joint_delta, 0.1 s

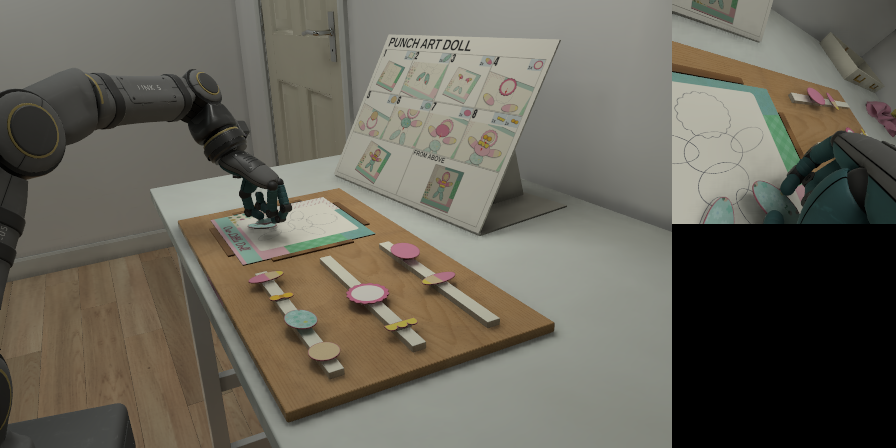R joints -72 35 -22 65 -24 90 104, 395 342 814, 1 0 -100, 66 -75 1, 9, tips 14 24 91, 15 53 92, 5 38 54. Torso joints 298. Camera 334 -497 1129, 18 91 -36, 97 -22 -7

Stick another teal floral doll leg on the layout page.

R501499501518503480509491t500502498i500496499m500500500
